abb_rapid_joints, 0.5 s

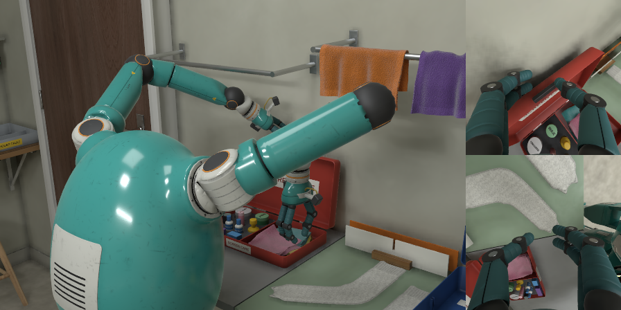R joints 125 73 -118 136 99 -59 -93, 316 -197 183, 0 0 -100, -99 16 -1, 29, tips 0 -24 145, 12 23 147, -12 23 146. L joints 121 56 -117 88 -85 17 -68, 670 102 304, 66 -43 -62, -61 -78 -11, 35, tips 0 27 146, 12 -25 147, -12 -26 147. Torso joints 478. Base. Camera -799 -1033 846, 69 65 -31, 68 -73 -4
T_ROB_R: MoveAbsJ [125.1,72.8,-117.8,136.4,99.3,-59.1,-92.8], vmax, fine, tool0;
T_ROB_R: g_MoveTo 29.4;
T_ROB_R: Set_thumb [0.0,-23.8,145.5];
T_ROB_R: Set_index [11.5,22.6,146.7];
T_ROB_R: Set_middle [-11.5,22.7,146.5];
T_ROB_L: MoveAbsJ [121.2,56.1,-117.3,88.3,-85.3,16.8,-67.6], vmax, fine, tool0;
T_ROB_L: g_MoveTo 35.2;
T_ROB_L: Set_thumb [0.0,26.8,146.0];
T_ROB_L: Set_index [11.5,-25.5,147.2];
T_ROB_L: Set_middle [-11.5,-25.6,147.0];
Set_torso [478.4];
Set_base [0.0,0.0,0.0];

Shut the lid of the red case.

T_ROB_R: g_MoveTo 29.6;
T_ROB_R: Set_thumb [0.0,-23.3,145.4];
T_ROB_R: Set_index [11.5,22.5,146.7];
T_ROB_R: Set_middle [-11.5,22.2,146.4];
T_ROB_L: MoveAbsJ [120.7,55.2,-118.5,88.3,-88.3,15.3,-64.3], vmax, fine, tool0;
T_ROB_L: g_MoveTo 35.1;
T_ROB_L: Set_thumb [0.0,26.4,145.9];
T_ROB_L: Set_index [11.5,-25.1,147.1];
T_ROB_L: Set_middle [-11.5,-25.3,147.0];
Set_base [0.0,0.1,0.0];
